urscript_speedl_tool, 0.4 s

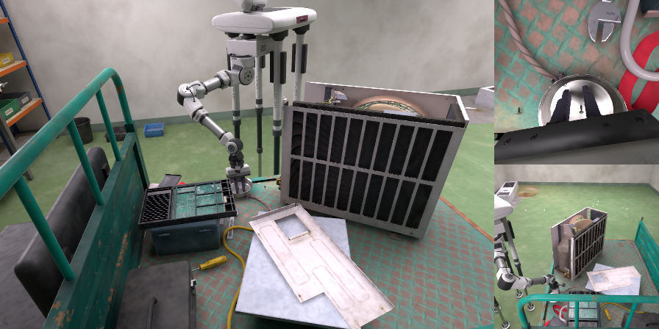R -63 856 1158, 8 96 -26, -95 -1 -32, 23. Camera 891, -2 52 85, 100 4 0

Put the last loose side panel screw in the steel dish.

speedl(in_tool([0.021, -0.061, -0.113, 0.00, 0.01, 0.04]), a=5)
rq_move(185)
